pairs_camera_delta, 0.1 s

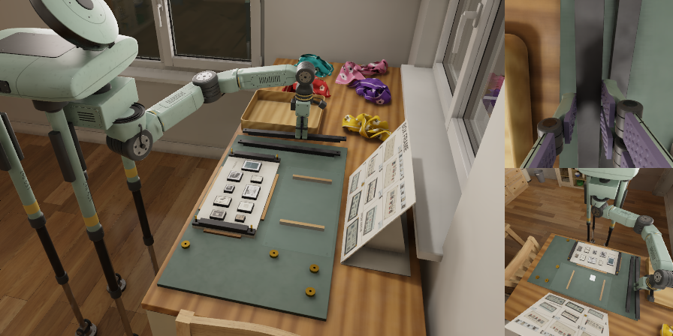R 194 -141 1617, 2 81 59, -18 58 -79, 21. Base. Camera 922, -2 -81 -59

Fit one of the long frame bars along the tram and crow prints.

position x=-38 y=-3 z=-36 rotation rx=-0.1 ry=-8.0 rz=-5.8 grip=-10
